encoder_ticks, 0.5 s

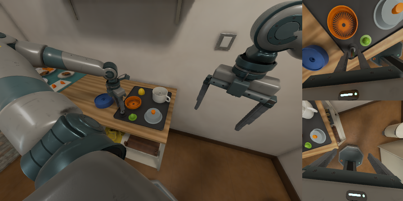R joints 106 13 -78 112 -69 98 -78, 440 30 291, 0 0 -100, 0 -100 0, 128. L joints 25 108 -42 134 90 -68 32, 324 511 85, 0 0 -100, -3 -100 0, 36. Torso joints 631. Base. Camera 116 57 581, 54 48 -69, 66 -75 0
3259,2194,1159,3317,1260,3163,1159,128,2333,3272,1566,3572,3077,1279,2416,36,631,0,0,2048

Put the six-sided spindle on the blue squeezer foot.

3259,2194,1159,3317,1260,3163,1159,128,2340,3281,1578,3573,3098,1269,2408,0,631,0,0,2048
